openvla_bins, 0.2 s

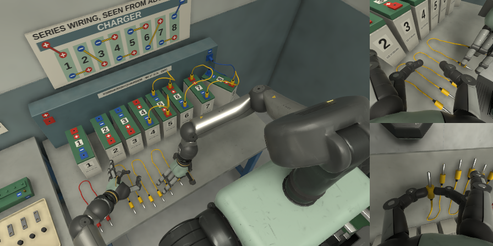R -34 250 1187, -19 64 74, -80 33 -50, 9, tips 0 -16 128, 23 83 143, 0 11 130, -23 83 144. L -218 220 1115, 33 -34 88, 89 42 -18, 33, tips 0 26 144, 23 -102 129, 0 -25 146, -23 -103 129. Base. Camera 1918, 2 -57 -82

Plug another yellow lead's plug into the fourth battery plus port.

130 108 100 123 122 134 0 128 128 128 128 128 128 128 128 128 128 128 128 128 128 128 128 128 128 69 128 128 128 128 128 128 128 128 128 128 128 128 128 128 128
